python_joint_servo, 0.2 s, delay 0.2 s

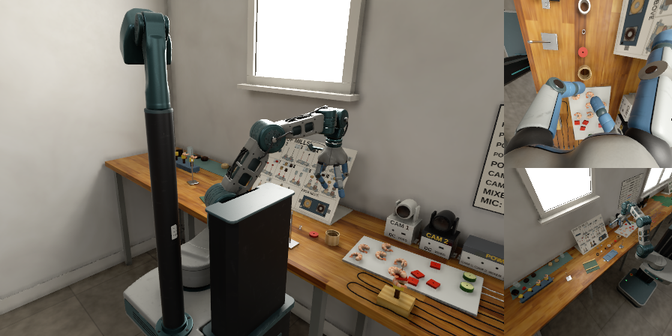R joints 72 45 26 63 -26 87 43, -55 -570 1099, -1 -6 -100, -68 -73 5, 20, tips 0 -20 158, 124 0 139, 0 19 157, -124 0 138. Torso joints 588. Base. Camera -600 491 1558, 63 -70 -33, -74 -68 2
arm.servo_j([1.260, 0.780, 0.457, 1.095, -0.459, 1.523, 0.742])
arm.gripper.move(0.020)
arm.move_thumb(0.000, -0.020, 0.158)
arm.move_index(0.124, 0.000, 0.139)
arm.move_middle(0.000, 0.019, 0.157)
arm.move_ring(-0.124, 0.000, 0.138)
torso.move(0.588)
base.move(0.000, 0.000, 0.000)

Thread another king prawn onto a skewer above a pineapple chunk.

arm.servo_j([1.257, 0.782, 0.458, 1.093, -0.459, 1.524, 0.742])
arm.move_ring(-0.123, 0.000, 0.138)
base.move(-0.080, 0.000, 0.006)
